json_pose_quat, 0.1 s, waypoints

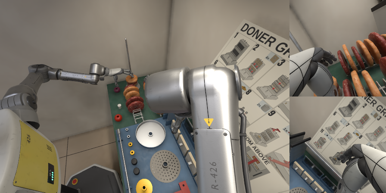R 620 -170 511, 0 0 -100, 100 0 0, 104, tips 9 -10 133, 25 112 135, 7 113 135, -11 113 131. L 608 467 175, 36 -21 -91, -93 4 -38, 104, tips 8 19 128, 25 -121 130, 7 -122 130, -11 -122 127. Base. Camera 400 -318 899, 28 60 -75, 88 -46 -4
{"right": {"position": [0.620, -0.170, 0.511], "rotation": [0.000, -0.707, -0.707, 0.001], "gripper": 0.104, "thumb": [0.009, -0.010, 0.133], "index": [0.025, 0.112, 0.135], "middle": [0.007, 0.113, 0.135], "ring": [-0.011, 0.113, 0.131]}, "left": {"position": [0.608, 0.467, 0.175], "rotation": [0.061, -0.663, 0.717, -0.207], "gripper": 0.104, "thumb": [0.008, 0.019, 0.128], "index": [0.025, -0.121, 0.130], "middle": [0.007, -0.122, 0.130], "ring": [-0.011, -0.122, 0.127]}, "base": [0.000, 0.000, 0.000]}

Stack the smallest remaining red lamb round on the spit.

{"right": {"position": [0.620, -0.169, 0.511], "rotation": [0.000, -0.707, -0.707, 0.000], "ring": [-0.011, 0.114, 0.131]}, "left": {"position": [0.616, 0.460, 0.178], "rotation": [0.103, -0.630, 0.756, -0.141], "middle": [0.007, -0.121, 0.130]}}
